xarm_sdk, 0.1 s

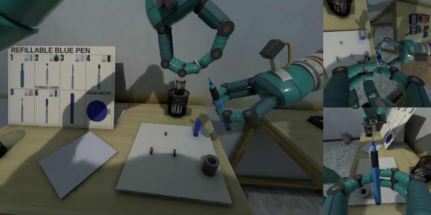R 424 -87 158, 2 85 -52, 100 -2 1, 9, tips 0 -15 130, 12 11 129, -12 11 130. L 424 -41 244, -1 -49 -87, -18 -85 49, 1, tips 0 10 129, 12 -7 130, -12 -8 131. Base. Head 6 32. Camera 197 9 297, 85 9 -52, 10 -99 0
right.set_servo_cartesian([424.5, -86.7, 158.0, 179.1, -58.4, 89.8])
right.set_gripper_position(59)
right.move_thumb(0.0, -14.8, 129.5)
right.move_index(11.5, 10.9, 129.4)
right.move_middle(-11.5, 11.4, 130.3)
left.set_servo_cartesian([423.7, -41.1, 244.5, 150.7, -4.6, -9.4])
left.set_gripper_position(6)
left.move_thumb(0.0, 10.3, 129.4)
left.move_index(11.5, -7.5, 130.4)
left.move_middle(-11.5, -7.9, 130.7)
base.move(0.0, 0.0, 0.0)
head.move(5.8, 31.5)

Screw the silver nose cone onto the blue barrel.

right.set_servo_cartesian([424.2, -83.7, 158.3, 179.1, -58.4, 89.8])
right.set_gripper_position(0)
right.move_thumb(0.0, -6.5, 125.1)
right.move_index(11.5, 3.5, 125.2)
right.move_middle(-11.5, 5.2, 127.2)
left.set_servo_cartesian([423.2, -49.1, 240.5, 150.7, -4.7, -9.6])
left.set_gripper_position(0)
left.move_thumb(0.0, 8.5, 128.3)
left.move_index(11.5, -6.4, 129.9)
left.move_middle(-11.5, -5.3, 129.5)
base.move(0.0, 0.1, 0.0)
